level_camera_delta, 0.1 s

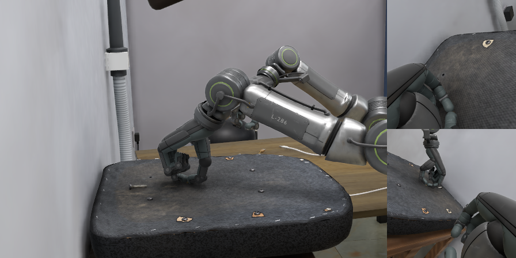R 108 394 1616, -30 91 -28, -66 -41 -62, 8, tips 20 37 128, 21 74 130, 8 52 88, -12 48 78, -26 46 71. L -32 436 1308, 0 100 0, 87 0 -49, 0, tips 21 -47 128, 22 -66 129, 8 -53 76, -12 -49 69, -26 -49 62. Camera 672, -1 23 97, 100 4 0

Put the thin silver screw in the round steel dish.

R500500500500500500499t500500500i499501500m500500501r500501499l500500499 L501496500t501497498i501502499m500500500r500500500l501500500
